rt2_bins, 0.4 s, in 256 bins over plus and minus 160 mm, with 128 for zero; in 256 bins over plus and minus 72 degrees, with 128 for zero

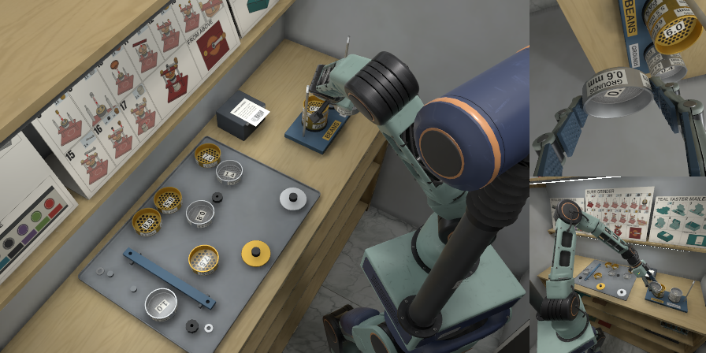R 535 -19 218, 39 -50 -77, 79 62 -1, 78. Base. Camera -323 571 1252, 55 -22 -81, -37 -93 0

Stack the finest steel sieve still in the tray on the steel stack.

0 181 83 137 128 128 116 122 128 128 128
